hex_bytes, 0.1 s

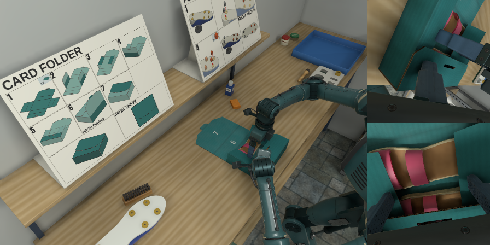R 302 909 768, -3 100 -2, 61 4 79, 110. L 290 885 669, 21 72 66, 22 -69 69, 0. Base. Camera 1760, 0 71 71, 100 0 0

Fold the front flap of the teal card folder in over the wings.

81280174D80580280B5DA800800800800800800FF6800800800
